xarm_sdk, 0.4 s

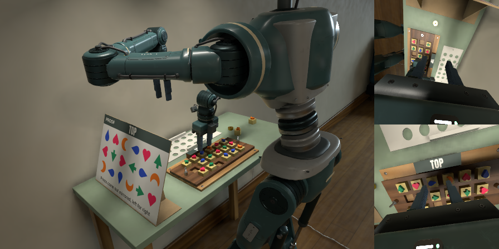R 358 10 73, 14 0 -99, 2 -100 0, 46. L 411 148 321, 0 1 -100, 100 -2 0, 46. Base. Camera -373 764 628, 68 -62 -40, -70 -71 -9
right.set_servo_cartesian([358.2, 9.8, 73.0, 179.9, -8.1, 0.9])
right.set_gripper_position(358)
left.set_servo_cartesian([411.3, 148.3, 320.7, 180.0, -0.3, 88.7])
left.set_gripper_position(358)
base.move(0.0, 0.0, 0.0)

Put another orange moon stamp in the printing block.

right.set_servo_cartesian([368.8, -80.0, 81.1, 180.2, -5.2, 8.7])
left.set_servo_cartesian([411.2, 147.9, 320.9, 180.0, -0.3, 88.8])
